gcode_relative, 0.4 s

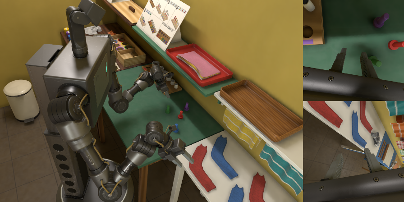R 548 -251 271, 69 -6 -72, 72 -6 69, 50. L 442 415 91, 40 14 -91, 32 -95 -1, 34. Base. Camera 434 -893 1155, -6 75 -66, 99 12 5

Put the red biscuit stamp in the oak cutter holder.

T2 G91 G1 X42.7 Y-64.9 Z-2.3 A0.2 B0.1 C-6.2 S34.2
